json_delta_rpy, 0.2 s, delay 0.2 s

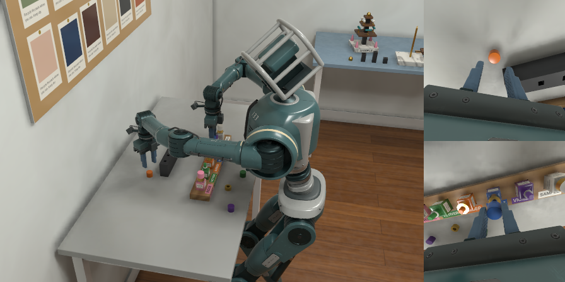R 330 -183 131, 0 0 -100, 0 -100 0, 26. L 565 -21 73, -1 1 -100, -50 -86 0, 40. Base. Camera -51 1496 1208, 19 -82 -54, -98 -22 0

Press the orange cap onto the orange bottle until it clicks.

{"right": {"grip": 0.00}, "left": {"position": {"x": 0.2, "y": -0.4, "z": -1.3}, "rotation": {"roll": 0.0, "pitch": -0.2, "yaw": 0.5}}}
